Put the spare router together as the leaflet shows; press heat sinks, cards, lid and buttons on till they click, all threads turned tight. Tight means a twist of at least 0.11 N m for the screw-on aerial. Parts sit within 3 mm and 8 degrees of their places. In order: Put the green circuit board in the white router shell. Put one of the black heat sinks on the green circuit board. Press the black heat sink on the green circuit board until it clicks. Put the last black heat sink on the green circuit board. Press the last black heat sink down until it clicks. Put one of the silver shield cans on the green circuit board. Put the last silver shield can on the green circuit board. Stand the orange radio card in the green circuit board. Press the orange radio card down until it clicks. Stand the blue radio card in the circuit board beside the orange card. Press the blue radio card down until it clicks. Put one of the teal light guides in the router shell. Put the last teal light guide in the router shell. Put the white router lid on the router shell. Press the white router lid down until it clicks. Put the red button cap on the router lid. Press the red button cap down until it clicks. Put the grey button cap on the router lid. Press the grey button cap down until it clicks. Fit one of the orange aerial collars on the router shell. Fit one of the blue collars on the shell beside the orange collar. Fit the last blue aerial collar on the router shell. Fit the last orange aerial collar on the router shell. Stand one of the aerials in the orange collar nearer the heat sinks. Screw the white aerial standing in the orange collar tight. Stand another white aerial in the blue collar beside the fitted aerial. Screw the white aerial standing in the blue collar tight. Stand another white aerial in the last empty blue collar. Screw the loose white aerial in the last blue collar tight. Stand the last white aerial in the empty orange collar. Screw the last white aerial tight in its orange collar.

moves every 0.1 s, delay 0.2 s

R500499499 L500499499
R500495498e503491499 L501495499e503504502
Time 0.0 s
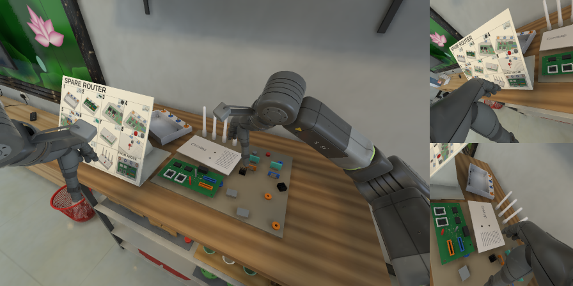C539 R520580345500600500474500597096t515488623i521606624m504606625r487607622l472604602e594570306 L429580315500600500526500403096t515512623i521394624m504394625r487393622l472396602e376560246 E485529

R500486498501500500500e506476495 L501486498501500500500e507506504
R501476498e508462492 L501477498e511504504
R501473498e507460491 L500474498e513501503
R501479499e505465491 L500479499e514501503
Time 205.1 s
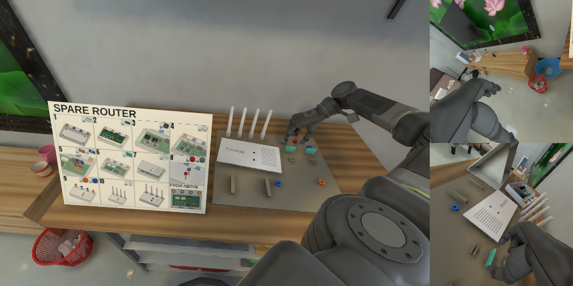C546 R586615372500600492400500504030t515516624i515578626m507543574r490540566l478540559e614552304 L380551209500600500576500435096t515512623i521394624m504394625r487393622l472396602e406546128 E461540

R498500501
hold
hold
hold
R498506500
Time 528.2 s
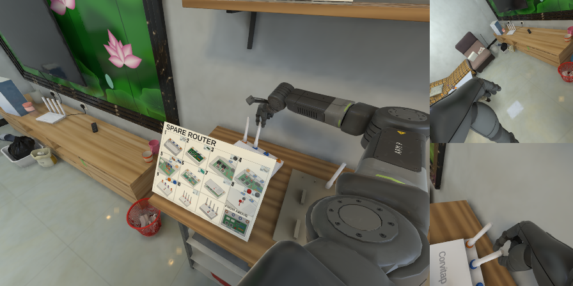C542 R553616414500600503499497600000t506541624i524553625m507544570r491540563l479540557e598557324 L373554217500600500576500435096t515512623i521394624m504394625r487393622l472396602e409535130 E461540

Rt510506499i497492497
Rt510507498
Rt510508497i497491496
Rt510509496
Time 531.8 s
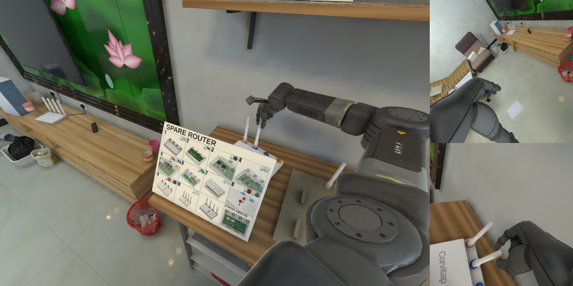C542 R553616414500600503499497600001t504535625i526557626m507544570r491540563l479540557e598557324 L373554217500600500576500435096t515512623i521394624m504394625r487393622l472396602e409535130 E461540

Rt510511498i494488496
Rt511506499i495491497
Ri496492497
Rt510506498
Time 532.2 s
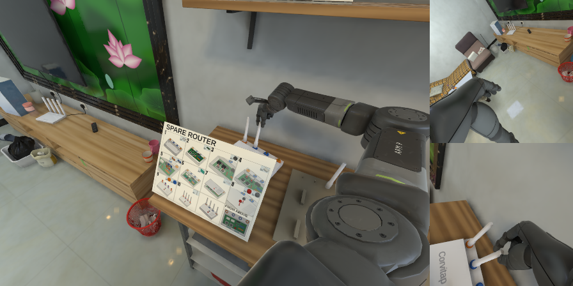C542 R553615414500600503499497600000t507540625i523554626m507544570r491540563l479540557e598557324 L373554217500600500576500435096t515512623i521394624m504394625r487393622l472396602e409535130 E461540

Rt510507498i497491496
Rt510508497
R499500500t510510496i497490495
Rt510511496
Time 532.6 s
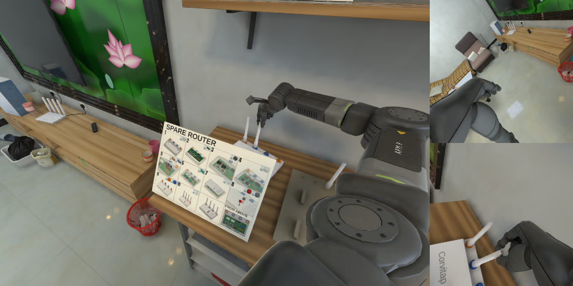C542 R554616414500600503499497600000t509538624i520555626m507544570r491540563l479540557e598557324 L373554217500600500576500435096t515512623i521394624m504394625r487393622l472396602e409535130 E461540

Ri498489495
Rt509512496
Rt505498500i498501500
Rt504495500i499504500
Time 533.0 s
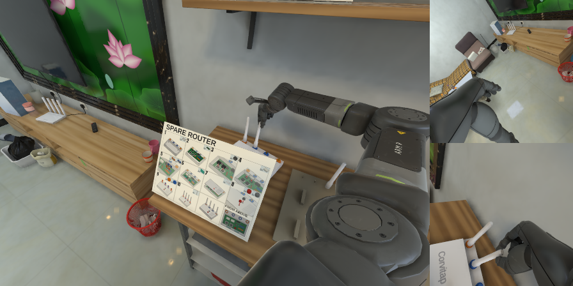C542 R554616415500600503499497600000t512536624i516556625m507544570r491540563l479540557e598557324 L373554217500600500576500435096t515512623i521394624m504394625r487393622l472396602e409535130 E461540

Rt503495500i500505500
Rt499497500i502504500
Rt493500500i506501500
Rt489504500i509497500
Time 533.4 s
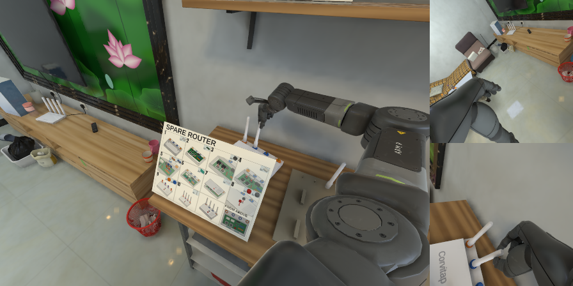C542 R553616414500600503499497600006t514531624i517561625m507544570r491540563l479540557e598557324 L373554217500600500576500435096t515512623i521394624m504394625r487393622l472396602e409535130 E461540

Rt490506500i509494500
Rt496507500i504494500
Rt504509499i499491498
Rt510511499i495489497
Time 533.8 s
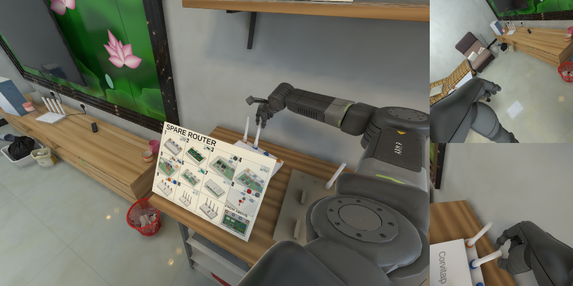C542 R553616415500600503499497600000t503536624i527556626m507544570r491540563l479540557e598557324 L373554217500600500576500435096t515512623i521394624m504394625r487393622l472396602e409535130 E461540

Rt510510498i495488496
Rt510505499i496492497
Ri496492497
Rt510506498i496492496
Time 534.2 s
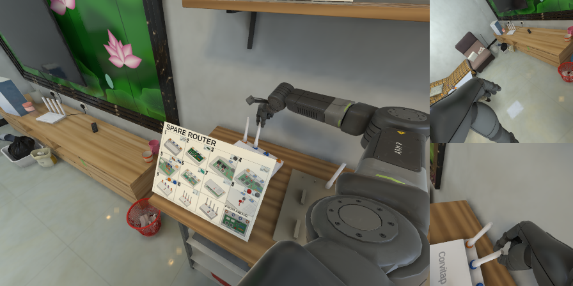C542 R554616415500600503499497600000t507540624i523553626m507544570r491540563l479540557e598557324 L373554217500600500576500435096t515512623i521394624m504394625r487393622l472396602e409535130 E461540

Rt510508498
Rt510509497i497491496
Rt510510496
Rt510511496i498489496
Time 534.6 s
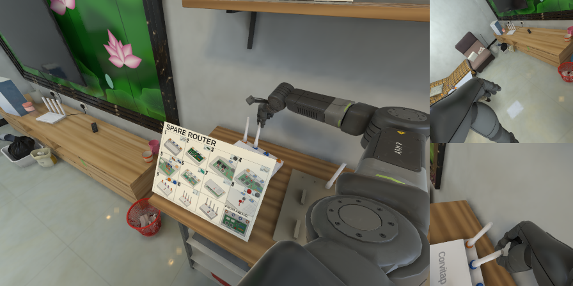C542 R554616415500600503499497600000t508538624i520555626m507544570r491540563l479540557e598557324 L373554217500600500576500435096t515512623i521394624m504394625r487393622l472396602e409535130 E461540

hold
Rt509512496
Rt504497500i499503500
Rt503494500i499506500
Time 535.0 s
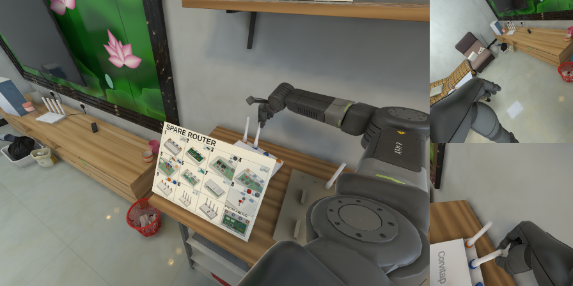C542 R554616415500600503499497600000t512537624i516556626m507544570r491540563l479540557e598557324 L373554217500600500576500435096t515512623i521394624m504394625r487393622l472396602e409535130 E461540

Rt501495500i500505500
Rt496498500i504502500
Rt491502500i508498500
Rt490505500i510495500
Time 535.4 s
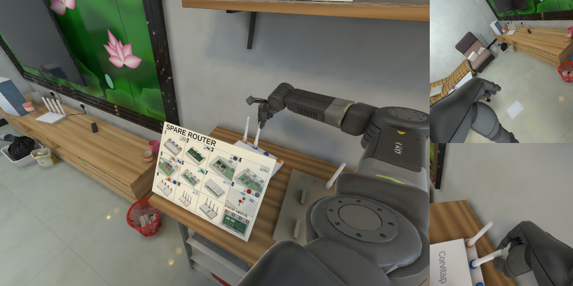C542 R553616414500600503499497600006t513531624i517561626m507544570r491540563l479540557e598557324 L373554217500600500576500435096t515512623i521394624m504394625r487393622l472396602e409535130 E461540

Rt494506500i507494499
Rt500508500i501493499
Rt507510499i496490497
Rt510511498i494488496
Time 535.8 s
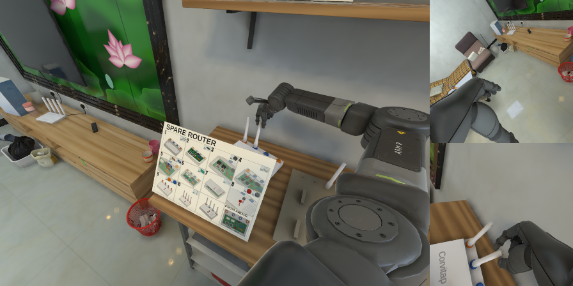C542 R553616415500600503499497600000t505539624i526554625m507544570r491540563l479540557e598557324 L373554217500600500576500435096t515512623i521394624m504394625r487393622l472396602e409535130 E461540

Rt511506499i496492497
hold
Rt510506499i497492497
Rt510507498
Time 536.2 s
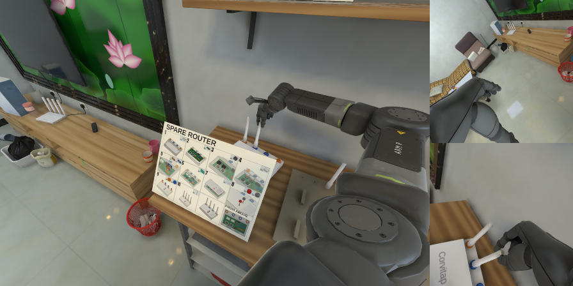C542 R554616415500600503499497600000t507540624i523554625m507544570r491540563l479540557e598557324 L373554217500600500576500435096t515512623i521394624m504394625r487393622l472396602e409535130 E461540

Rt510508497i496491496
Rt510509496
Rt511511496i498489495
hold
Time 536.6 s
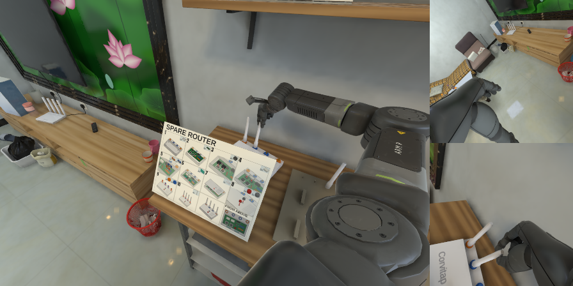C542 R554616415500600503499497600000t509537624i518556626m507544570r491540563l479540557e598557324 L373554217500600500576500435096t515512623i521394624m504394625r487393622l472396602e409535130 E461540

Ri500489496
Rt504498500i499502500
Rt503495500i499505500
Rt502495500i499505500
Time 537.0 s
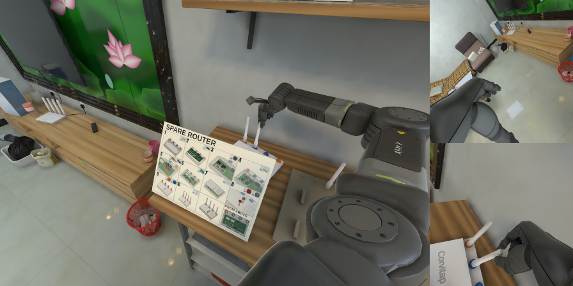C542 R554616415500600503499497600001t513535624i516557626m507544570r491540563l479540557e598557324 L373554217500600500576500435096t515512623i521394624m504394625r487393622l472396602e409535130 E461540

Rt498497500i502503500
Rt493500500i507500500
Rt489504500i510496500
Rt491506500i509495500
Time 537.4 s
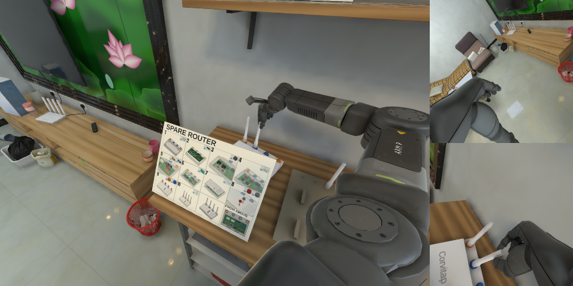C542 R553616414500600503499497600006t511531624i519561625m507544570r491540563l479540557e598557324 L373554217500600500576500435096t515512623i521394624m504394625r487393622l472396602e409535130 E461540

Rt497508499i503493499
Rt505510499i497491498
Rt510511498i494488496
Rt511506500i495491498
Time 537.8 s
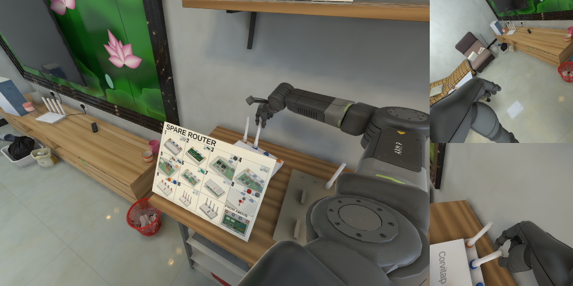C542 R553616415500600503499497600000t506540624i525553625m507544570r491540563l479540557e598557324 L373554217500600500576500435096t515512623i521394624m504394625r487393622l472396602e409535130 E461540

Ri497492497
Rt510506499i498493497
Rt510507498i498492496
Ri497492496
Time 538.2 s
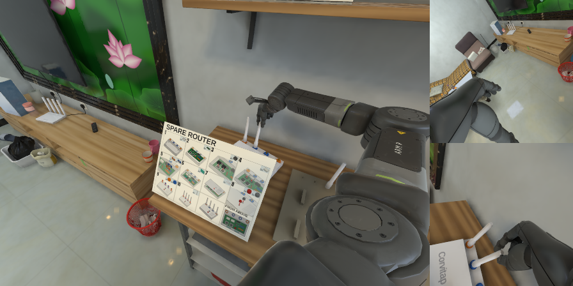C542 R554616415500600503499497600000t507539625i523554626m507544570r491540563l479540557e598557324 L373554217500600500576500435096t515512623i521394624m504394625r487393622l472396602e409535130 E461540

Rt510508497i497491496
hold
Ri498490496
hold
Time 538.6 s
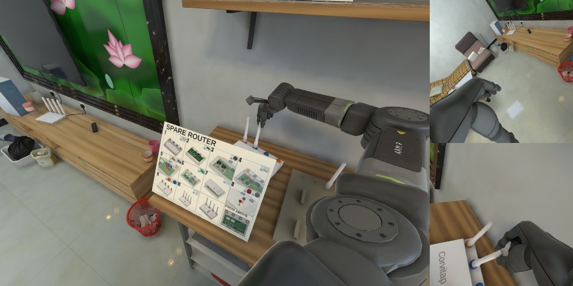C542 R554616415500600503499497600000t509538624i520555626m507544570r491540563l479540557e598557324 L373554217500600500576500435096t515512623i521394624m504394625r487393622l472396602e409535130 E461540

Rt502498500i499501500
Rt501496500i501503500
Rt500495500i502504500
Rt499497500
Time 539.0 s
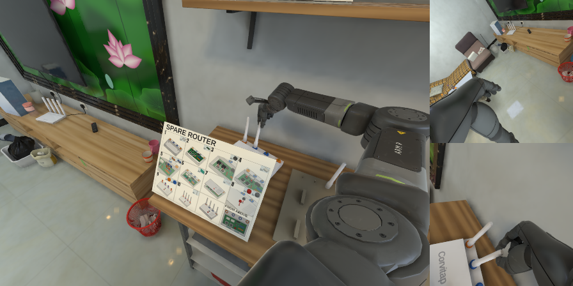C542 R554616415500600503499497600000t509536624i519558626m507544570r491540563l479540557e598557324 L373554217500600500576500435096t515512623i521394624m504394625r487393622l472396602e409535130 E461540

Rt496500500i504500500
Rt494503500i505497500
Rt494504500i506496500
Rt498505500i503495499
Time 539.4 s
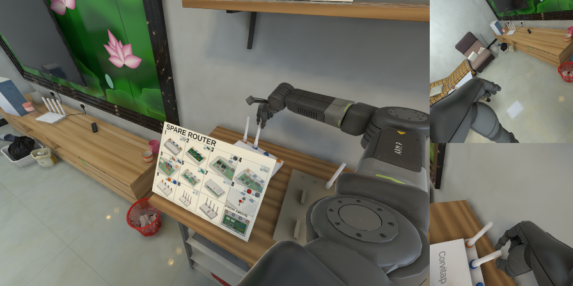C542 R554616414500600503499497600002t505534624i525558626m507544570r491540563l479540557e598557324 L373554217500600500576500435096t515512623i521394624m504394625r487393622l472396602e409535130 E461540

Rt503507499i498493498
Rt509510499i495490497
Rt510511498i494488496
Rt510506500i496492498
